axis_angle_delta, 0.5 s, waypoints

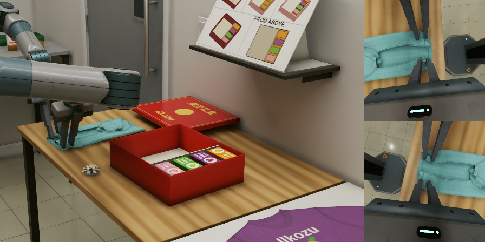R 458 -35 19, -2 36 -93, 100 7 0, 18. L 454 61 19, 3 -36 -93, -100 -7 0, 18. Base. Camera -193 -1679 714, 53 78 -33, 83 -55 2

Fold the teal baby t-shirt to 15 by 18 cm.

right position: 0.4 0.1 -0.2; rotation: -0.98 0.19 0.11 0.3; gripper: 1.1
left position: 0.4 0.0 -0.3; rotation: -0.08 1.00 -0.03 0.1; gripper: 1.0
base: 0.0 0.0 0.0
